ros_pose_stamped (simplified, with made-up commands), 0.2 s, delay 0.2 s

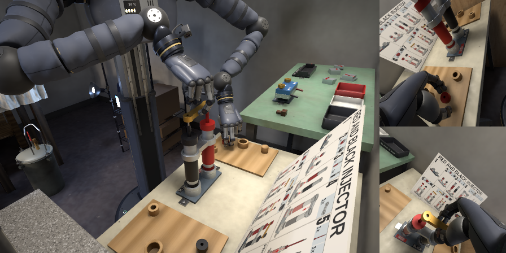R 445 6 252, 0 0 -100, 91 42 0, 13, tips 15 32 124, 23 60 125, 6 60 124, -10 43 56, -22 42 50. L 318 195 27, 0 1 -100, -94 35 1, 37, tips 15 -21 124, 23 -73 125, 6 -73 125, -10 -40 66, -21 -39 59. Base. Camera 883 -253 475, -78 41 -47, 49 87 -6
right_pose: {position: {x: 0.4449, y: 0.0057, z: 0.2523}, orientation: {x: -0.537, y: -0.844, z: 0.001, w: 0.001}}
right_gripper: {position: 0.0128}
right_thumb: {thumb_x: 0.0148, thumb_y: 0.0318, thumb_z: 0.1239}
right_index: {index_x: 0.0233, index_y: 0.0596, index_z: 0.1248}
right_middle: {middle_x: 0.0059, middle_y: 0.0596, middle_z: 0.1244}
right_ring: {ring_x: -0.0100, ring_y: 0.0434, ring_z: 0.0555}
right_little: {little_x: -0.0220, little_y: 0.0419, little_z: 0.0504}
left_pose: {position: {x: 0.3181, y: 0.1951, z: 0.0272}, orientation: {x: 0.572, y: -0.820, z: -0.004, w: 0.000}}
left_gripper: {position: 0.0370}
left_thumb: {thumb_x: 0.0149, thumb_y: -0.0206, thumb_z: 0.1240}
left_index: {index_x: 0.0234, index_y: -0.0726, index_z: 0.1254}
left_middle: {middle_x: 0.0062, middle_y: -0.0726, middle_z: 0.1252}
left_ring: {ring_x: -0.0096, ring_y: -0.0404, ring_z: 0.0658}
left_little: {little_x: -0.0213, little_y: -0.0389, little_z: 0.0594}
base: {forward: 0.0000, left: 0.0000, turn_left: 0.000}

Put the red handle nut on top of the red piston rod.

right_pose: {position: {x: 0.4450, y: 0.0055, z: 0.2423}, orientation: {x: -0.537, y: -0.844, z: 0.001, w: 0.001}}
right_gripper: {position: 0.0000}
right_thumb: {thumb_x: 0.0168, thumb_y: 0.0516, thumb_z: 0.1169}
right_index: {index_x: 0.0217, index_y: 0.0499, index_z: 0.1213}
right_middle: {middle_x: 0.0055, middle_y: 0.0502, middle_z: 0.1203}
right_ring: {ring_x: -0.0101, ring_y: 0.0436, ring_z: 0.0554}
right_little: {little_x: -0.0213, little_y: 0.0410, little_z: 0.0509}
left_pose: {position: {x: 0.3178, y: 0.1950, z: 0.0274}, orientation: {x: 0.572, y: -0.820, z: -0.004, w: 0.000}}
left_gripper: {position: 0.0376}
left_thumb: {thumb_x: 0.0151, thumb_y: -0.0207, thumb_z: 0.1240}
left_index: {index_x: 0.0233, index_y: -0.0725, index_z: 0.1252}
left_middle: {middle_x: 0.0061, middle_y: -0.0732, middle_z: 0.1257}
left_ring: {ring_x: -0.0097, ring_y: -0.0404, ring_z: 0.0659}
left_little: {little_x: -0.0211, little_y: -0.0389, little_z: 0.0595}
